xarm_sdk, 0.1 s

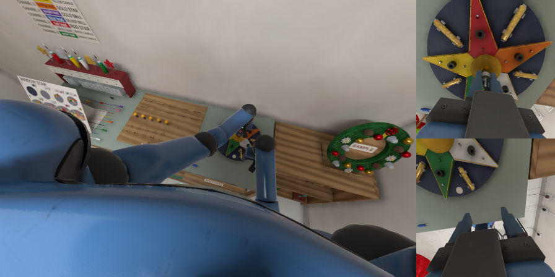R 388 -137 127, 0 0 -100, 0 -100 0, 68. L 576 -56 73, 0 0 -100, 1 -100 0, 19. Base. Camera 91 17 881, 44 12 -89, 27 -96 0
right.set_servo_cartesian([388.3, -136.8, 127.0, -179.9, 0.1, 0.2])
right.set_gripper_position(612)
left.set_servo_cartesian([576.2, -56.2, 73.4, -179.8, 0.1, 0.4])
left.set_gripper_position(175)
base.move(0.0, 0.0, 0.0)

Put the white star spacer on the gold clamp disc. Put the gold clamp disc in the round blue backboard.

left.set_servo_cartesian([576.4, -56.3, 61.0, -179.8, 0.1, -0.1])
left.set_gripper_position(311)
base.move(0.0, -0.2, 0.0)
